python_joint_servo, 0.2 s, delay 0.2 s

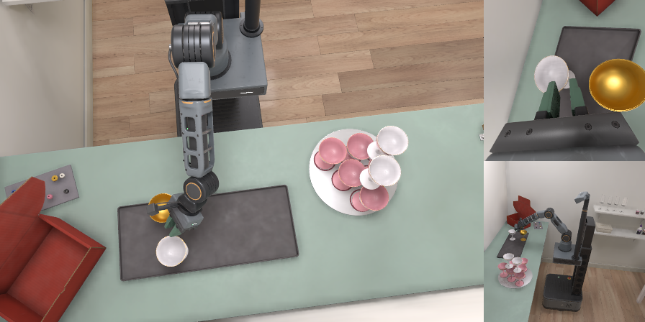R joints 5 36 91 118 -34 111, 647 -143 162, 46 -53 -71, -87 -44 -23, 20. Torso joints 472. Base. Camera 741 38 1165, -26 3 -96, 11 99 0
arm.servo_j([0.086, 0.620, 1.597, 2.068, -0.590, 1.930])
arm.gripper.move(0.020)
torso.move(0.472)
base.move(0.000, 0.000, 0.000)

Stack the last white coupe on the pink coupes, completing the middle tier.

arm.servo_j([0.096, 0.632, 1.584, 2.060, -0.593, 1.943])
